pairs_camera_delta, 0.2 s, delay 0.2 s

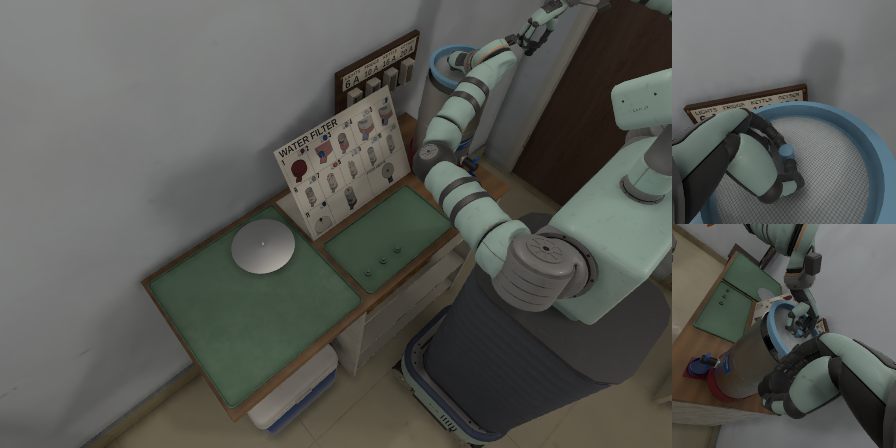R 515 -470 1093, 0 56 83, -97 20 -14, 25, tips 13 19 104, 18 57 105, 3 57 105. L 342 -415 1125, 34 5 94, 81 49 -32, 5, tips 16 -26 90, 16 -50 92, 6 -37 53. Base. Camera 1870, 0 -55 -83

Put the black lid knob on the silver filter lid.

R: position x=+0 y=+0 z=+0 grip=-16 thumb thumb_x=+1 thumb_y=+11 thumb_z=-3 index index_x=+0 index_y=-7 index_z=-2 middle middle_x=+1 middle_y=-4 middle_z=-2 | L: position x=-2 y=+7 z=+11 rotation rx=+0.4 ry=-0.3 rz=+0.2 grip=-5 thumb thumb_x=+1 thumb_y=-8 thumb_z=-4 index index_x=+1 index_y=+8 index_z=-4 middle middle_x=+0 middle_y=+0 middle_z=+0 | base forward=+0 left=+0 turn_left=+0.0
